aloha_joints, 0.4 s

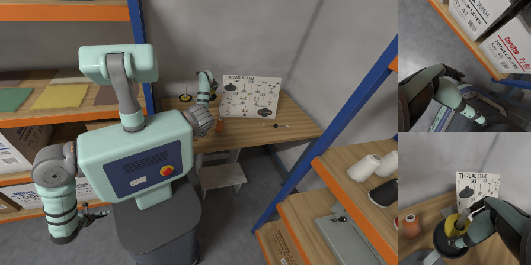R joints 34 21 39 105 20 -121 95, 471 -563 991, 40 -3 -91, 0 -100 4, 36, tips 14 6 104, 13 71 105, 5 38 53. L joints -10 18 -6 53 94 -47 31, 195 261 505, 6 -90 -43, -42 -42 81, 81, tips 13 10 103, 18 -89 104, 3 -89 105. Torso joints 263. Base. Camera -426 37 1657, 61 -36 -70, -46 -89 6
[-0.177, 0.312, -0.096, 0.924, 1.641, -0.814, 0.534, 1.00, 0.013, 0.010, 0.103, 0.018, -0.089, 0.104, 0.003, -0.089, 0.105, 0.585, 0.359, 0.676, 1.839, 0.357, -2.106, 1.653, 0.45, 0.014, 0.006, 0.104, 0.013, 0.071, 0.105, 0.005, 0.038, 0.053, 0.263, 0.000, 0.000, 0.000]

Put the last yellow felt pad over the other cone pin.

[-0.177, 0.312, -0.096, 0.924, 1.641, -0.814, 0.533, 1.00, 0.013, 0.010, 0.103, 0.018, -0.089, 0.104, 0.003, -0.089, 0.105, 0.498, 0.341, 0.644, 1.804, 0.320, -1.968, 1.660, 0.25, 0.015, 0.015, 0.104, 0.013, 0.062, 0.105, 0.005, 0.038, 0.052, 0.263, 0.000, 0.000, 0.000]
